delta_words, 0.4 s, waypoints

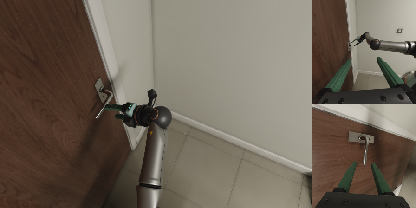R -161 775 379, -74 57 36, 52 82 -24, 46. L -176 676 -222, 27 12 95, 96 -10 -26, 80. Camera 1847, -1 88 47, 100 1 0

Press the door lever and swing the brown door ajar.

R left 52 down 48 away 22 tipaway 0 L right 0
